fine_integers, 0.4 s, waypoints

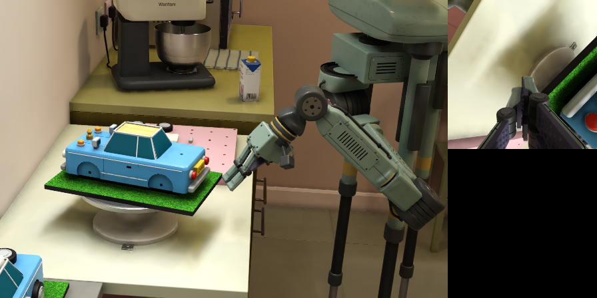R 598 238 962, 63 -15 -76, 76 34 56, 0. Base. Camera 1088 1668 1662, -29 -88 -38, -96 29 5
59768,23792,96153,14724,19887,3560,0,0,0,0

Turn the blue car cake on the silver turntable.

59957,19489,96171,14728,19718,3697,104,18,-7,-9
